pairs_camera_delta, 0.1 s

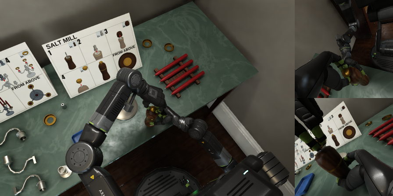R 19 93 1052, -94 27 19, -18 -90 40, 38, tips 15 20 124, 24 72 125, 6 74 125, -10 43 56, -22 42 51. L 24 43 947, -6 41 91, -98 -19 2, 23, tips 15 -28 124, 24 -67 125, 7 -66 125, -10 -40 66, -22 -39 59. Base. Camera 1055, 6 -41 -91

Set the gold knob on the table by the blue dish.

R: position x=+0 y=+0 z=+0 rotation rx=+0.1 ry=-0.1 rz=+0.1 grip=-15 thumb thumb_x=+3 thumb_y=+35 thumb_z=-12 index index_x=-2 index_y=-19 index_z=-6 middle middle_x=+0 middle_y=-16 middle_z=-5 ring ring_x=+0 ring_y=-1 ring_z=+0 little little_x=+0 little_y=+0 little_z=+0 | L: position x=+0 y=+0 z=+0 rotation rx=+0.1 ry=-1.0 rz=-2.3 grip=-4 thumb thumb_x=+0 thumb_y=-1 thumb_z=+0 index index_x=+0 index_y=-1 index_z=+0 middle middle_x=+0 middle_y=+3 middle_z=+0 ring ring_x=+0 ring_y=+0 ring_z=+0 little little_x=+0 little_y=+0 little_z=+0 | base forward=+0 left=+0 turn_left=+0.0
